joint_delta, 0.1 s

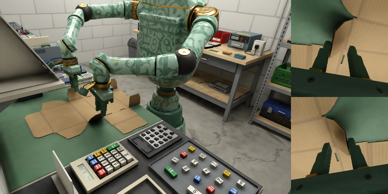R joints 96 25 -114 78 118 -70 71, 545 -133 50, 0 13 -99, -3 -99 -13, 32. L joints 75 26 -79 76 104 -95 75, 549 127 50, 0 -14 -99, -3 -99 14, 32. Torso joints 323. Base. Camera 889 765 504, -60 -65 -47, -75 66 5

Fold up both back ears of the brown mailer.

R512485510502521507505499 L509486508510515502518510 T499 B500500500
